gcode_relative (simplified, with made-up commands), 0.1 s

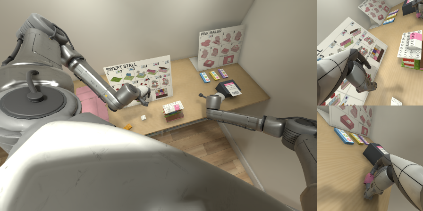R 669 -181 9, 17 -9 -98, 88 -44 20, 15, tips 16 27 122, 18 70 123, 7 47 73, -11 44 65. L 419 250 122, -1 0 -100, -100 -2 1, 30, tips 13 -19 134, 16 -83 136, 7 -47 80, -11 -44 71. Base. Head 24 61. Camera 115 28 721, 44 20 -88, 41 -91 0

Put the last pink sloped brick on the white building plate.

T1 G91 G1 X0.0 Y0.0 Z0.0 A0.0 B0.0 C0.0 S0.7
T1 M100 (thumb) -1.0 0.1 0.1
T1 M100 (middle) 0.0 0.0 -1.8
T1 M100 (ring) 0.0 1.0 -1.9
T2 G91 G1 X0.0 Y0.0 Z0.0 A0.0 B0.0 C0.0 S30.1
